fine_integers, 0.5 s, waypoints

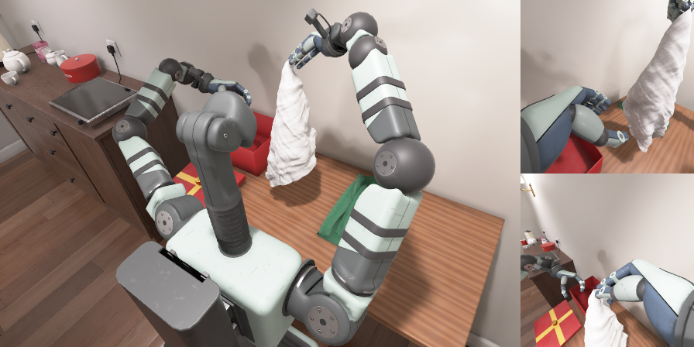R 462 111 502, -32 72 -62, 91 41 1, 0, tips 12 34 106, 18 43 106, 3 41 106, -10 38 103. L 458 320 316, -30 -76 -57, -92 38 -3, 53, tips 13 -6 104, 18 -72 105, 4 -72 105, -10 -72 102. Base. Camera -204 -329 863, 54 50 -67, 59 -80 -11
46185,11089,50174,-12483,-19463,-6132,0,1243,3405,10588,1764,4348,10589,320,4110,10622,-1048,3850,10250,45792,31985,31558,12465,-18934,6826,5316,1254,-627,10448,1788,-7232,10506,377,-7174,10546,-1020,-7245,10220,0,0,0

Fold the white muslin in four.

46188,11478,50746,-12495,-19436,-6082,39,1765,7144,8632,1556,2210,9508,447,2943,9967,-1046,3923,10170,45164,33652,25641,13285,-17503,7623,5311,1246,-631,10414,1784,-7238,10503,381,-7193,10549,-1069,-7245,10163,-56,0,-1
